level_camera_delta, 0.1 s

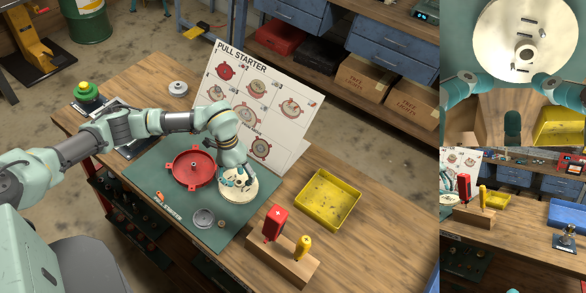R 142 638 -133, 42 12 90, 82 38 -43, 142, tips 0 -82 147, 71 41 147, -71 41 147. L 84 857 559, 27 95 -14, 14 11 98, 42, tips 0 29 146, 25 -15 146, -25 -15 146. Base. Camera 950, 2 78 62, 100 -3 0

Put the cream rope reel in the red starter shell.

R500500500500500500500 L505503513494486499501t500500500i500500500m500500500 B500500500
